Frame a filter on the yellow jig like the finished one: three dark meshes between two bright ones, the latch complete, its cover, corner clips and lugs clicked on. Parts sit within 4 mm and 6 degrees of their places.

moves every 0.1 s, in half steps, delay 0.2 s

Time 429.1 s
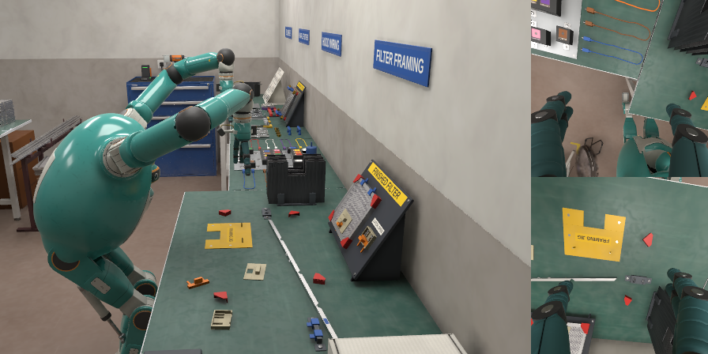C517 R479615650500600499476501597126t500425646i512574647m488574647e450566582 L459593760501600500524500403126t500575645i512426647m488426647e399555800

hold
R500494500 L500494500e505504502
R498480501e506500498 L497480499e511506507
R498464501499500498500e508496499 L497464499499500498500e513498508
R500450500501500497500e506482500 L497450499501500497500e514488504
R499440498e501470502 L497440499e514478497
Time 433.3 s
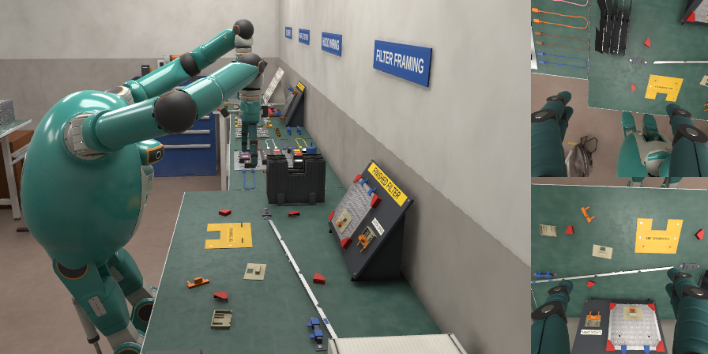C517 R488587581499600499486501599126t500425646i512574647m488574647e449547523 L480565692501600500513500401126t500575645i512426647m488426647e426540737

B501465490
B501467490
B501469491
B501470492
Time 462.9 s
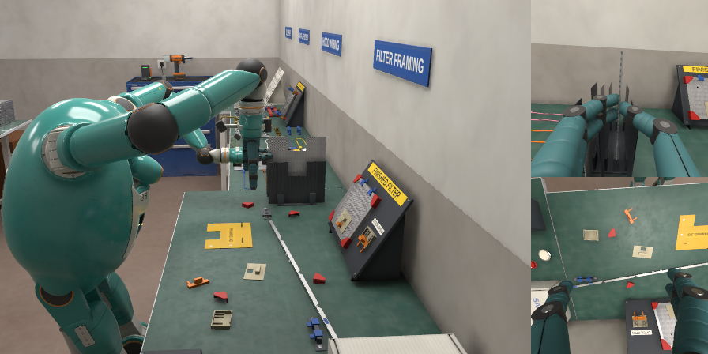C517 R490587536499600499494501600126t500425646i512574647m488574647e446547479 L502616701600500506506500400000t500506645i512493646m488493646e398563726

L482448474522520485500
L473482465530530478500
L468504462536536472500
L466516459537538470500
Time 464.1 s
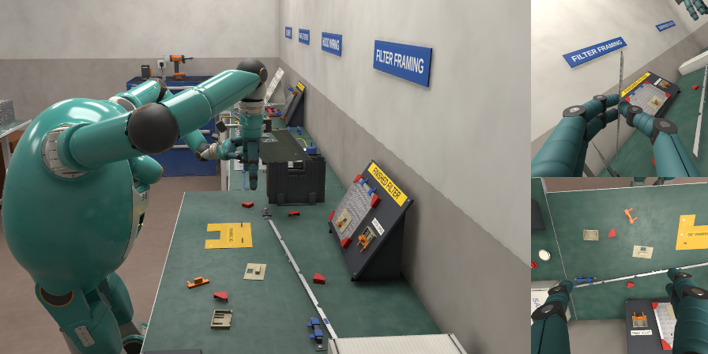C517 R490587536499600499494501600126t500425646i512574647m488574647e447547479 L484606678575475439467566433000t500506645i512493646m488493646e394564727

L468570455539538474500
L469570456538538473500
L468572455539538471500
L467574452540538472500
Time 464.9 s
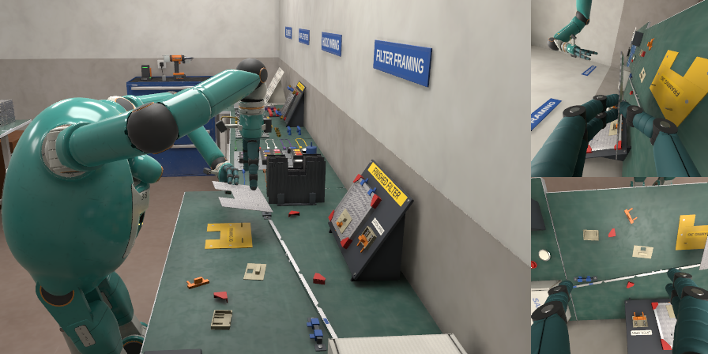C517 R490587536499600499494501600126t500425646i512574647m488574647e446547479 L469635658523502403483599498000t500506645i512493646m488493646e410576723

L489526483515514490500
L493512492509506496500
L496504498
L500500500500500500500
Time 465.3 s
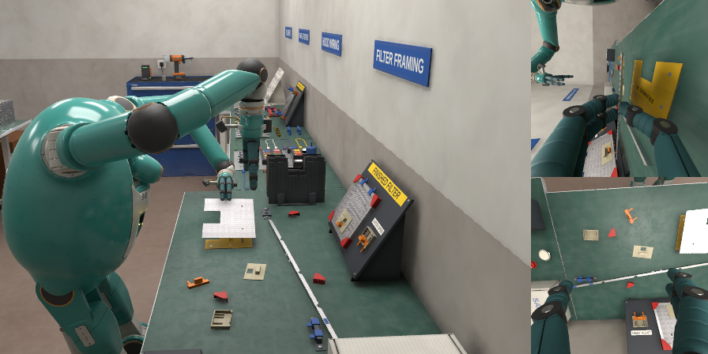C517 R490587536499600499494501600126t500425646i512574647m488574647e446547479 L465645652507518402498598518000t500506645i512493646m488493646e414578721

hold
L500502500e508498498
L500512496498500499500
L502522492497498496500
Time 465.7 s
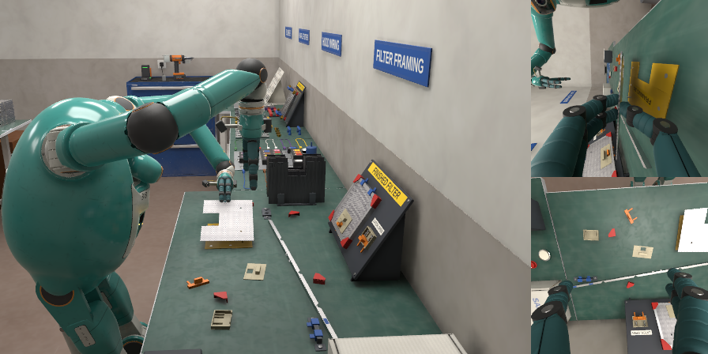C517 R490587536499600499494501600126t500425646i512574647m488574647e446547479 L464646651506519402499598519000t500506645i512493646m488493646e415577721

L501524494
L499524497
L501522498501500498500
L500520500503500499500
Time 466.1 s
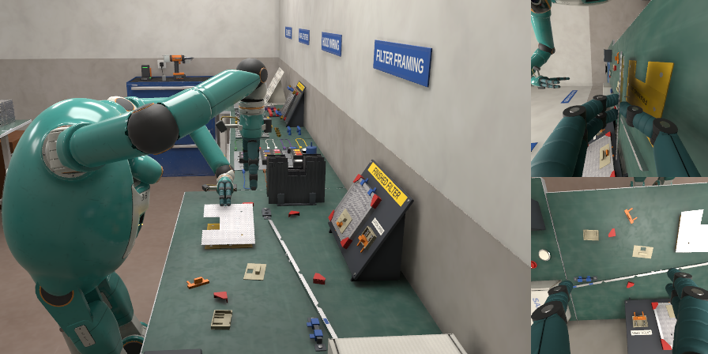C517 R490587536499600499494501600126t500425646i512574647m488574647e446547479 L465650650507518402500598518000t500506645i512493646m488493646e416580720

L499518502509500500500
L499516502517500502500
L499514502526500503500
L499514502533500502500
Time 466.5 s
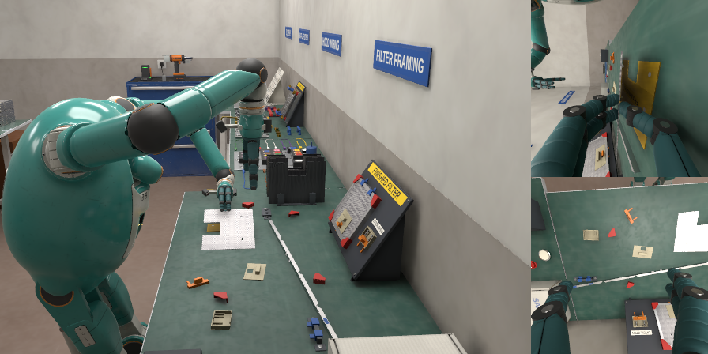C517 R490587536499600499494501600126t500425646i512574647m488574647e446547479 L464654650507521402500598521000t500506645i512493646m488493646e417582719

L502516501536500501500
L502518501533502502500
L499514502527502501500
L500510500522500501500t500488494i500509496m500507497
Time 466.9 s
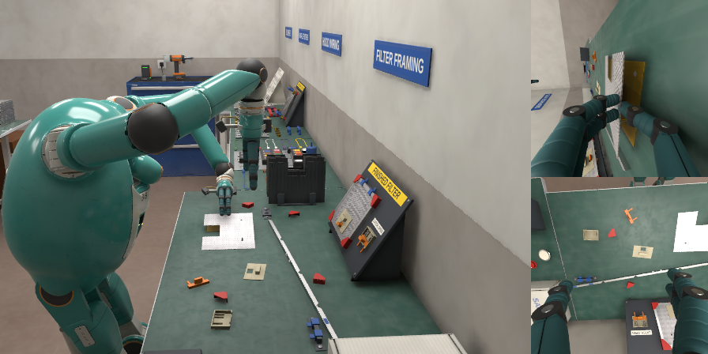C517 R490587536499600499494501600126t500425646i512574647m488574647e446547479 L465658651507541409499591541000t500507645i512493646m488493646e417575720

L500506500520500502500t500495498i500503499m500502499
L499502502518500501500t500500499i500499500m500499500
L501500507513500500500t500501499i500498500m500498500
L500500513t500501499i500498500m500497500
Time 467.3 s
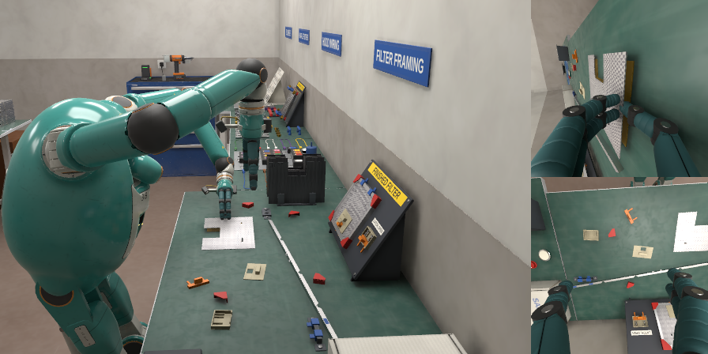C517 R490587536499600499494501600126t500425646i512574647m488574647e446547479 L464661651506556418498583556000t500509646i512493646m488493646e418570719

L499500518504500500500
L498500517i500499500
L500500509t500501500
hold
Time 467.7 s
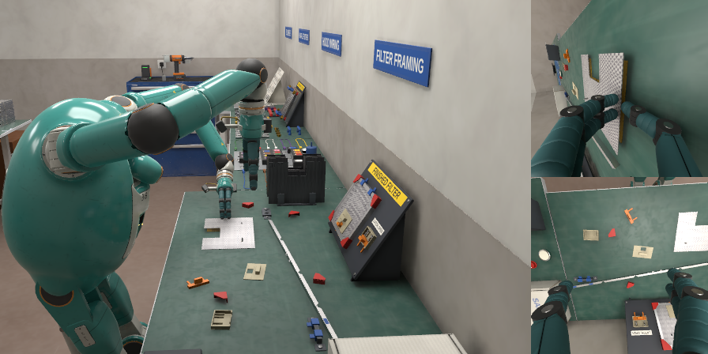C517 R490587536499600499494501600126t500425646i512574647m488574647e447547479 L464661653506562422498579562003t500511645i512491646m488490646e418567719

Lm500499501
hold
L500496500
L499486506t500501500
L501474514
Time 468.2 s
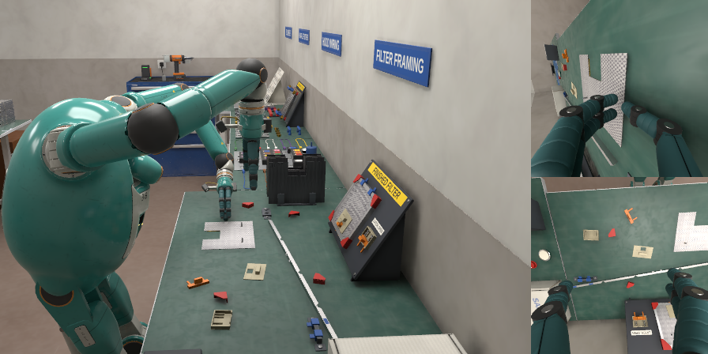C517 R490587536499600499494501600126t500425646i512574647m488574647e446547479 L464661655506562422498578562005t500511645i512490646m488489646e417567719

L505462523494492503500
L511460531485484508500
L512472532473474512500
L512484527465466515500e484522509
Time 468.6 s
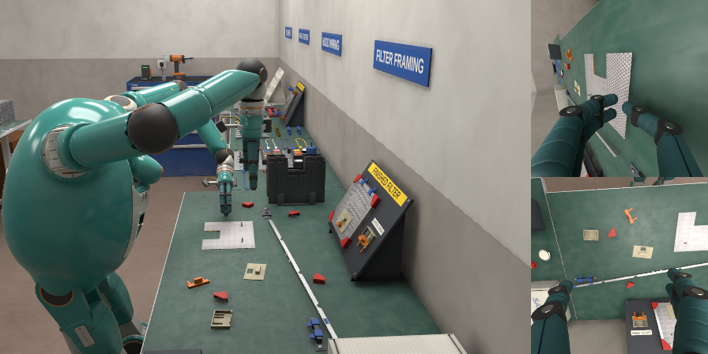C517 R490587536499600499494501600126t500425646i512574647m488574647e446547479 L465654658509560420494580559006t500512645i512490646m488489647e413564721

L515488526460462515500
L519486528460462515500
L519488528459462516500
L518488526460462515500
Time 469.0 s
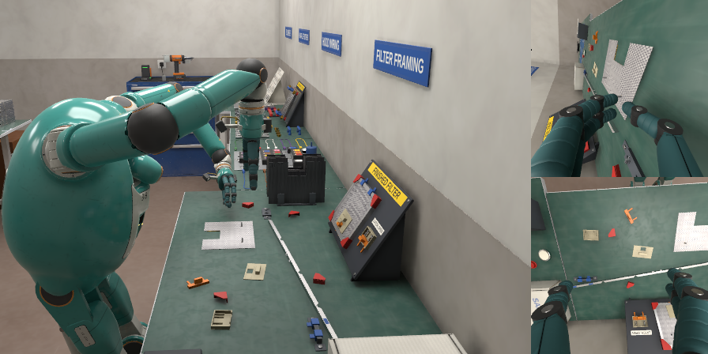C517 R490587536499600499494501600126t500425646i512574647m488574647e446547479 L468650663522542412476590537006t500512645i512490646m488489647e410567723

L516490525462462516500
L518490526462462516500
L518490526460460515500
L519490524460460515500
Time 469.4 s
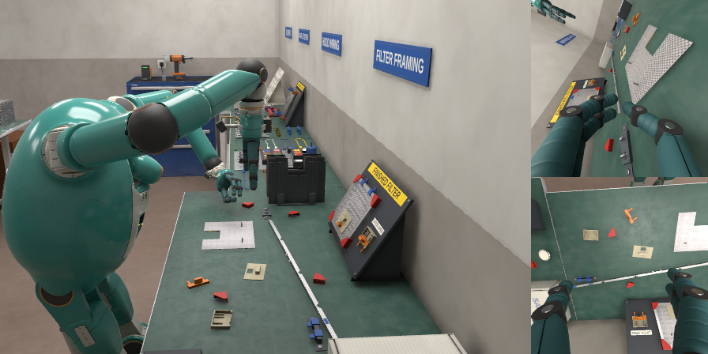C517 R490587536499600499494501600126t500425646i512574647m488574647e446547479 L473647670546517413458591495006t500512645i512490646m488489647e406575725

L519492524461462517500
L520492522459462516500
L522492523459460516500e497514501
L524492527462462516500
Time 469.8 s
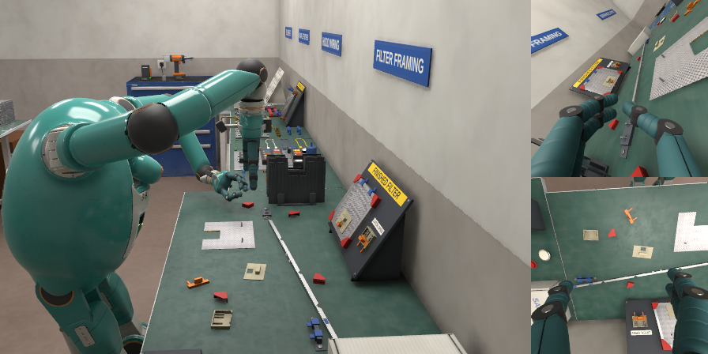C517 R490587536499600499494501600126t500425646i512574647m488574647e446547479 L477644675566501425454580461006t500512645i512490646m488489647e404578725

L527494526462462516500
L527494526462462516500
L528496524461460517500
L528496524462460516500
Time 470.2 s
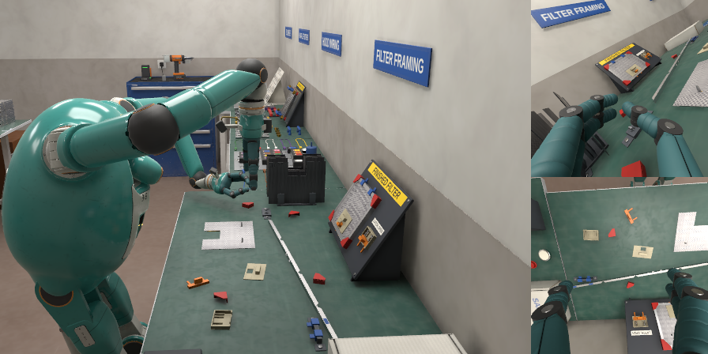C517 R490587536499600499494501600126t500425646i512574647m488574647e447547479 L483642682585491447462558428006t500512645i512490646m488489647e403581726

L528498524462462516500
L530496525460462515500
L531496523462462516500
L527498522465464515500
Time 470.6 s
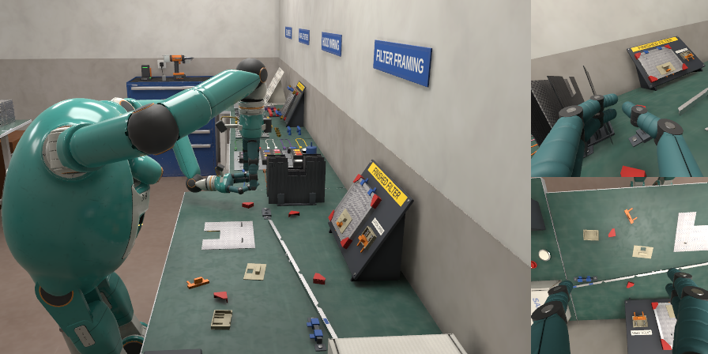C517 R490587536499600499494501600126t500425646i512574647m488574647e447547479 L489642688597491476480530407006t500512645i512490646m488489647e402583725

L521498516474474511500e514496496
L512498511483484507500
L506498506491492504500
hold
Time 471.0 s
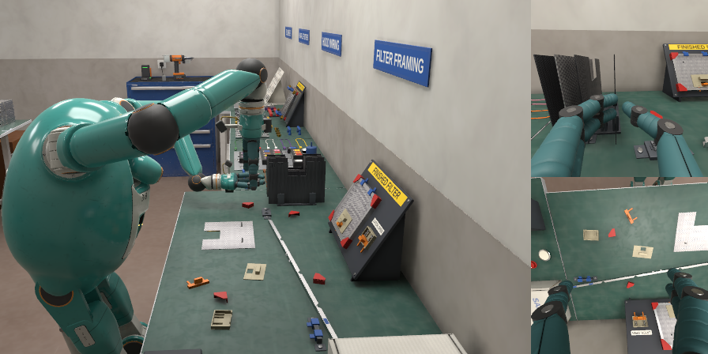C517 R490587536499600499494501600126t500425646i512574647m488574647e447547479 L495641693600498502502504400006t500512645i512490646m488489647e404584725

hold
hold
L511502501
L520502502502498501500
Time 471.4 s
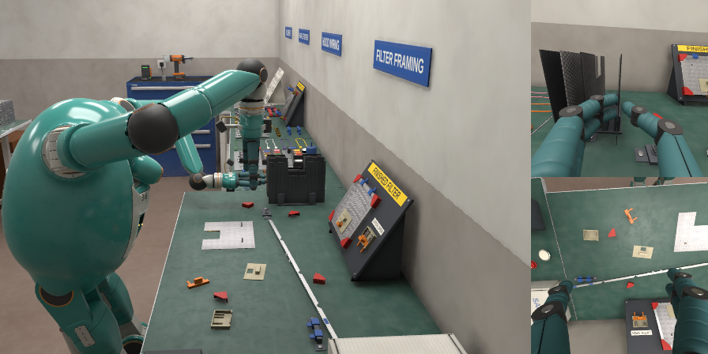C517 R490587536499600499494501600126t500425646i512574647m488574647e447547479 L496641693600500506506500400006t500512645i512490646m488489647e405583725

L523500503
L521500503
L518500501
L516500500
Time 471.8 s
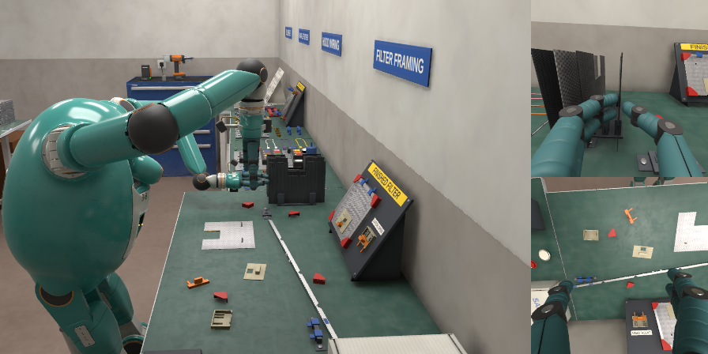C517 R490587536499600499494501600126t500425646i512574647m488574647e447547479 L499641694600500507507501400006t500512645i512490646m488489647e406584724

L509500500
hold
hold
Lt500495500i500504500m500505500
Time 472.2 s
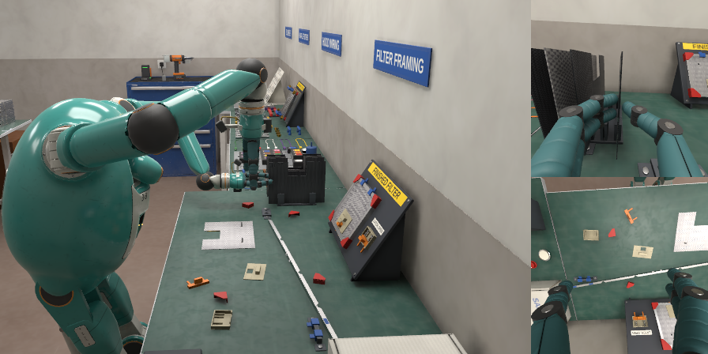C517 R490587536499600499494501600126t500425646i512574647m488574647e447547479 L502641694600501506506501400006t500512645i512490646m488489647e408585723

hold
Lt500495500i500504500m500505500
Lt500499500i500502500m500502500
Lt500494497i500504498m500505498
Lt500489494i500508496m500509495
Lt500484492i500511495m500512494
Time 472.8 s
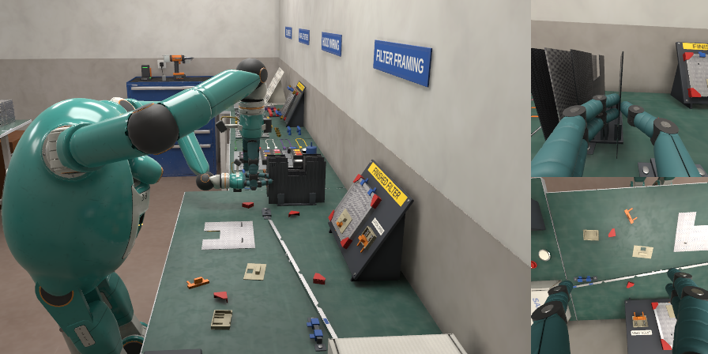C517 R490587536499600499494501600126t500425646i512574647m488574647e447547479 L502641694600501506506501400000t500509646i512492647m488492647e408584723

Lt500486492
Lt500486493i500511495
hold
Lm500512495
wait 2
L500484500
L500462500
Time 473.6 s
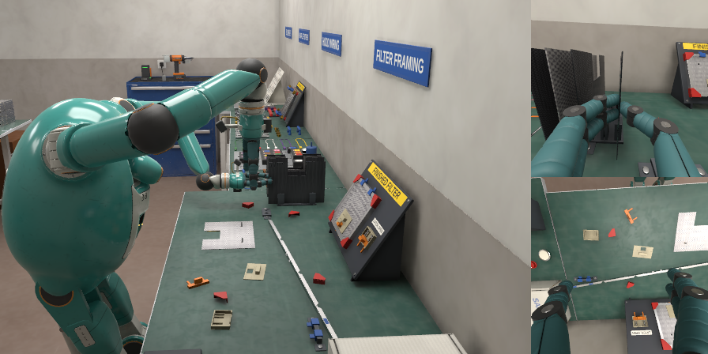C517 R490587536499600499494501600126t500425646i512574647m488574647e447547479 L502641694600501507507501400000t500507645i512493646m488494646e408584723

L502430501
L501412498501502498500
L492416489508510493500
L483440477518518487500
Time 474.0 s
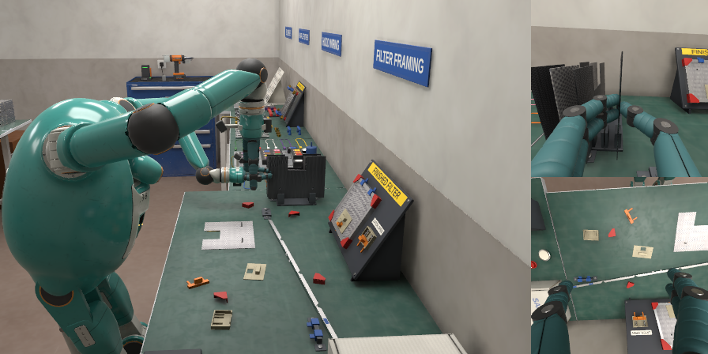C517 R490587536499600499494501600126t500425646i512574647m488574647e447547479 L502633694600501507507501400000t500507645i512493646m488494646e405579725

L475472466528526479500e492490502
L468500458535534473500
L463514450538538473500
L461520451538538473500
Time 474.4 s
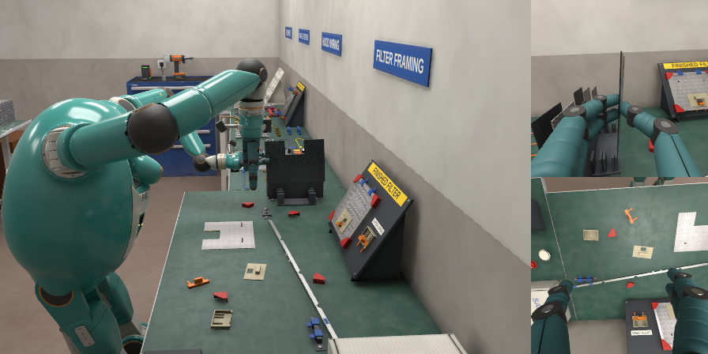C517 R490587536499600499494501600126t500425646i512574647m488574647e447547479 L499620689599491494495513401000t500507645i512493646m488494646e400572726

L463520455537538470500
L465524460539538471500
L469524465538538473500
L471526470538538473500
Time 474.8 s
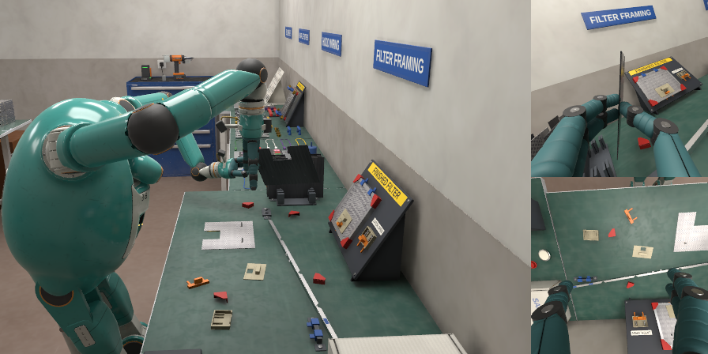C517 R490587536499600499494501600126t500425646i512574647m488574647e447547479 L490623679590477463476543413000t500507645i512493646m488494646e401577726

L469528469538538473500
L467530468538538473500
L468530467538538473500
L468530467539538471500e529502488
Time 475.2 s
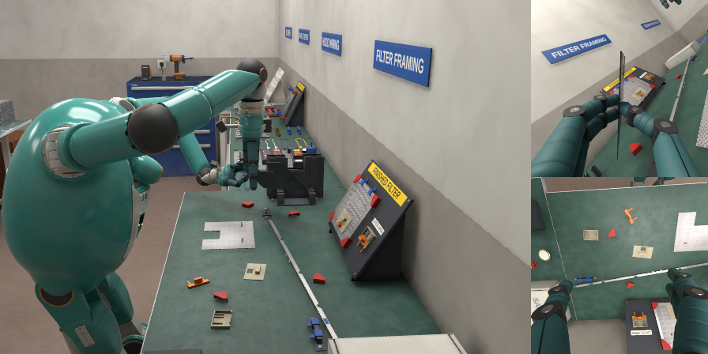C517 R490587536499600499494501600126t500425646i512574647m488574647e447547479 L483629671571476434467571438000t500507645i512493646m488494646e404581725

L466530466539538471500
L468528467538538473500
L467530464539538474500
L469528465540538472500
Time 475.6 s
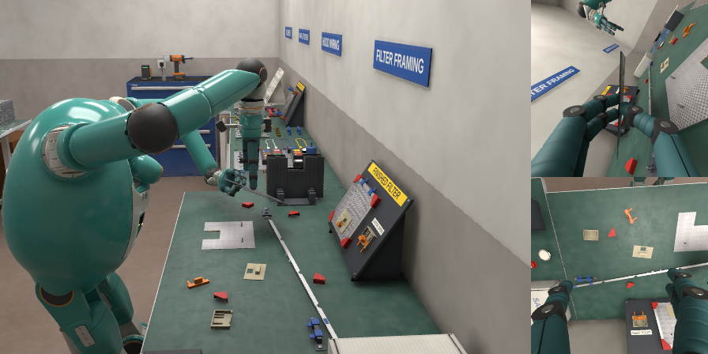C517 R490587536500600499494501600126t500425646i512574647m488574647e446547479 L475636663545486412472591471000t500507645i512493646m488494646e409582723

L470528468537536474500
L471526470533534477500
L477518476526526482500
L486512483517516486500
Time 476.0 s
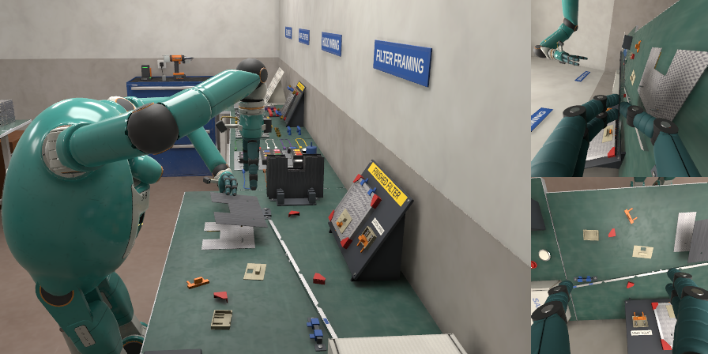C517 R490587536499600499494501600126t500425646i512574647m488574647e446547479 L468643655518507402488599504000t500507645i512493646m488494646e413579721

L493506492508508493500
hold
hold
hold
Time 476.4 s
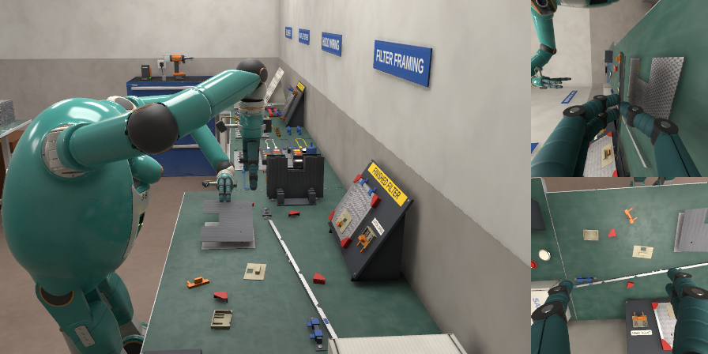C517 R490587536499600499494501600126t500425646i512574647m488574647e446547479 L464646652506519402500598519000t500507645i512493646m488494646e415577721

L502510496496498498500
L501522494493498496500
L501526494495498497500
L502522496497498496500
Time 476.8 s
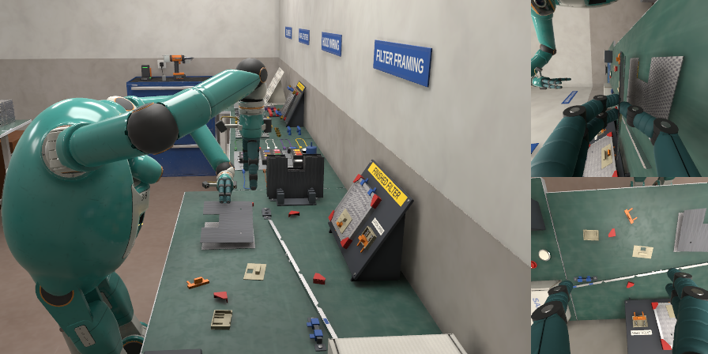C517 R490587536499600499494501600126t500425646i512574647m488574647e446547479 L464647651507517402500598518000t500507645i512493646m488494646e415578721

L501520498
L500520500503500499500
L499518502509500500500
L499516502517500502500
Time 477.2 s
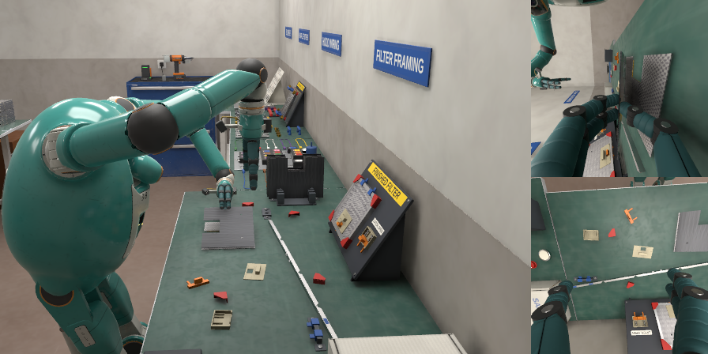C517 R490587536499600499494501600126t500425646i512574647m488574647e446547479 L465652650508515402502599516000t500507645i512493646m488494646e417583719

L499514502526500503500
L499514502535500503500
L501516503538500502500e504452500
L500516500533500502500
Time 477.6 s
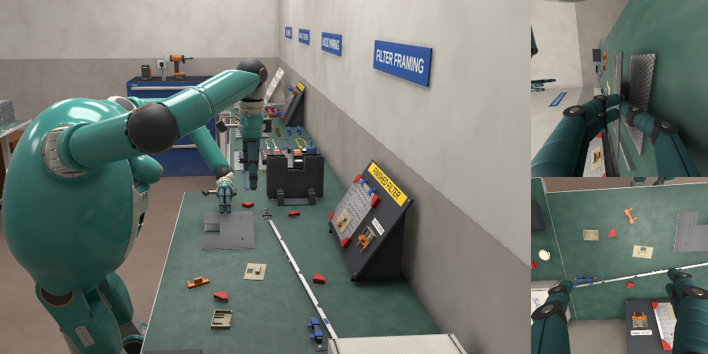C517 R490587536499600499494501600126t500425646i512574647m488574647e446547479 L464656651508530405501595530000t500507645i512493646m488494646e417580720

L500514500527500501500
L500512500522502501500t500489494i500508496m500509496
L500506500520502502500t500496498i500503499m500503499
L500502500517500502500t500500499i500499500m500499500
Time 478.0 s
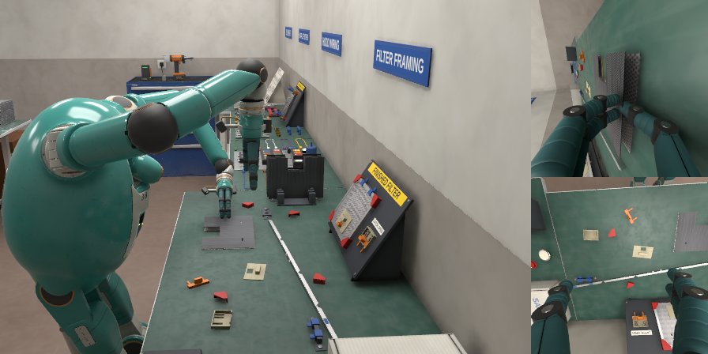C517 R490587536499600499494501600126t500425646i512574647m488574647e446547479 L464660651507551414500586551000t500509646i512494646m488494646e418572720

L500500509513500500500t500501499i500498500m500497500
L499500515509500500500t500501499i500497500m500497500
L499502518
L499500515502500501500t500501500
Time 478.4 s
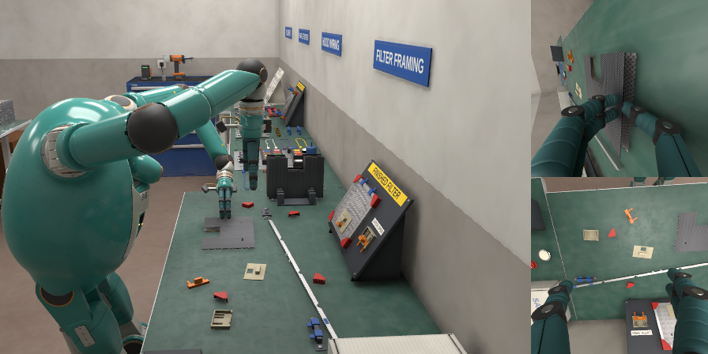C517 R490587535499600499494501600126t500425646i512574647m488574647e446547479 L464660652507560420499580560002t500511645i512491646m488491647e418568719

L499500511m500498500
hold
Li500499500
Li500499501
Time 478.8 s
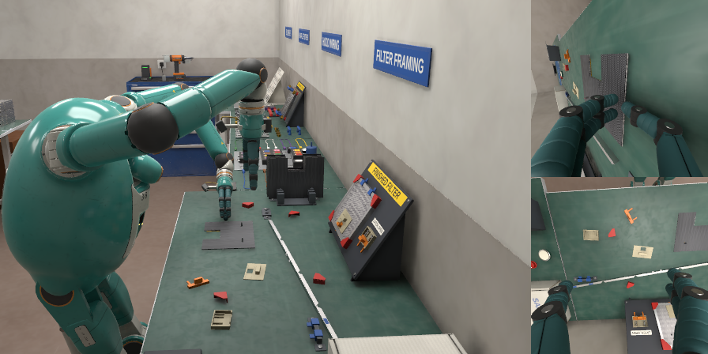C517 R490587536499600499494501600126t500425646i512574647m488574647e446547479 L464660655507561421499579561004t500511645i512490646m488490646e417567719

L500498500
L500486504
L501472514
L505462528492494502500
L508462536483484507500
L511472538473474512500
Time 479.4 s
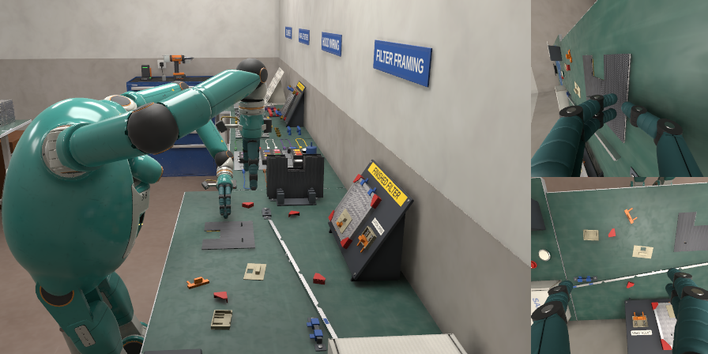C517 R490587536499600499494501600126t500425646i512574647m488574647e446547479 L464657656507561421499579561005t500512645i512489647m488489646e416564720

L515482535465466515500
L517488536462462516500
L517488539462462516500
L516488538459462516500
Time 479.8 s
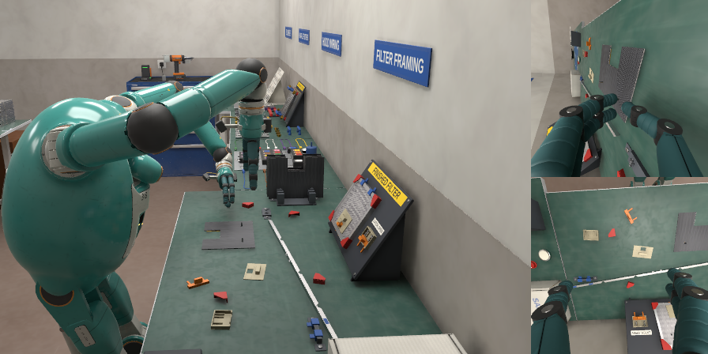C517 R490587536499600499494501600126t500425646i512574647m488574647e446547479 L467651664517546413483588543005t500512645i512489647m488489646e410566723

L517490536459462516500
L517490536459462516500e494524503
L518488535462462516500
L518490535461462517500
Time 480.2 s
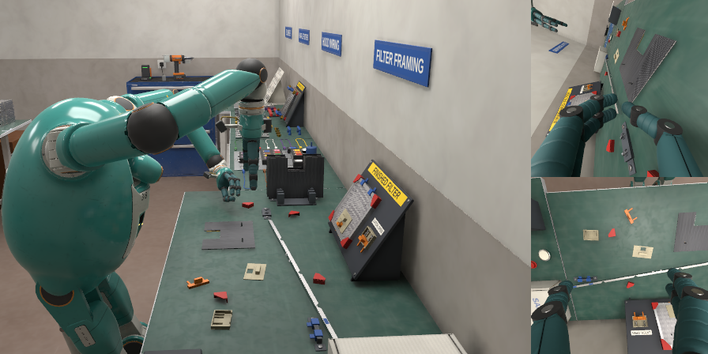C517 R490587536499600499494501600126t500425646i512574647m488574647e446547479 L471648672538523410464593508005t500512645i512489647m488489646e407573724

L519490536459460516500
L519494533460460515500
L519492533462462516500
L522492535461462517500
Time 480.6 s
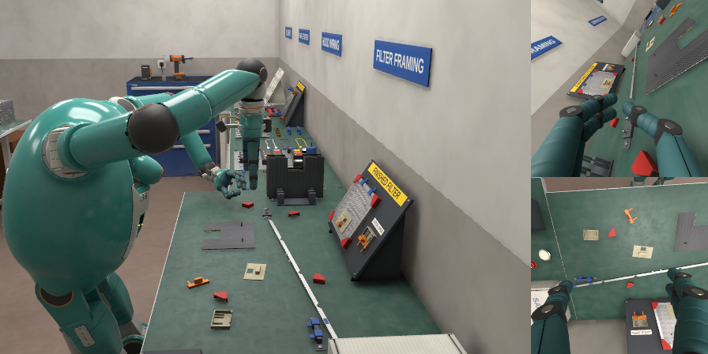C517 R490587536500600499494501600126t500425646i512574647m488574647e447547479 L476645680561504421455584470005t500512645i512489647m488489646e405577725

L524492536459462516500
L526496537459462516500
L527496538461462517500
L526496537462462516500
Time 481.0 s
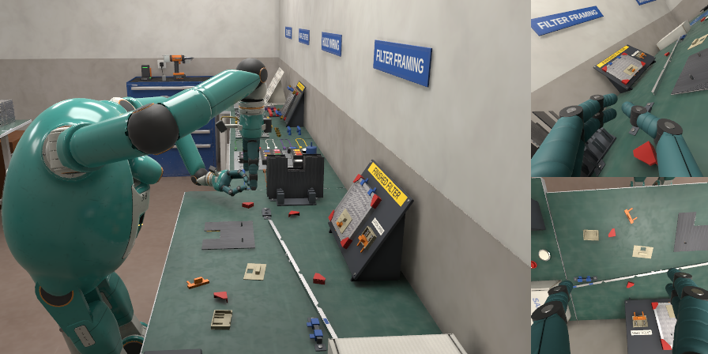C517 R490587536499600499494501600126t500425646i512574647m488574647e447547479 L481642689583490445461561431005t500512645i512489647m488489646e402581726

L527496535462462516500e503498499
L529498534461460517500
L529496534461460517500
L527498533462464516500
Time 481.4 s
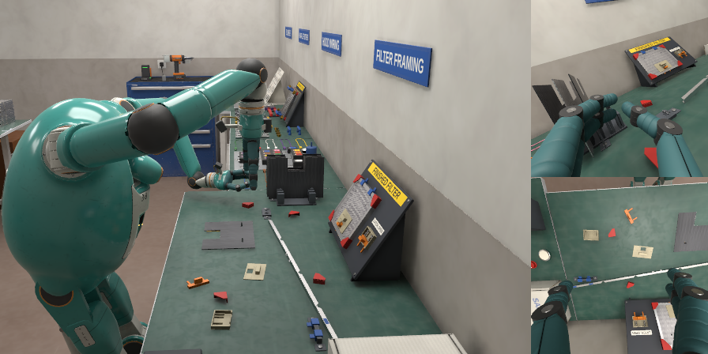C517 R490587536499600499494501600126t500425646i512574647m488574647e447547479 L487642697594489469475537411005t500512645i512489647m488489646e401581726

L527496530465466515500
L519496524474474511500
L512498516485484508500
L508500507493492505500
